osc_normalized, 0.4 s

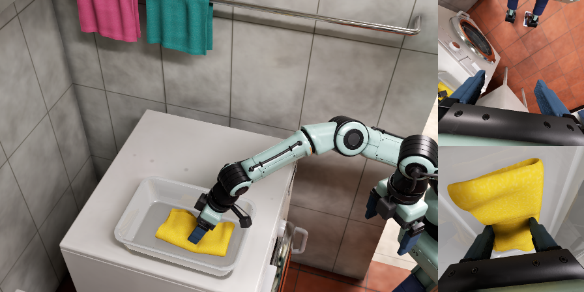R 579 -402 35, 38 -19 -91, 69 71 14, 66. L 292 -54 279, 0 0 -100, 0 100 0, 94. Camera 906 341 1159, -33 -63 -71, -89 46 1

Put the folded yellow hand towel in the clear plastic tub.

[-0.004, 0.000, 0.395, -0.008, -0.029, 0.000, -0.41, 0.000, 0.000, 0.000, 0.000, 0.000, 0.000, -1.00]
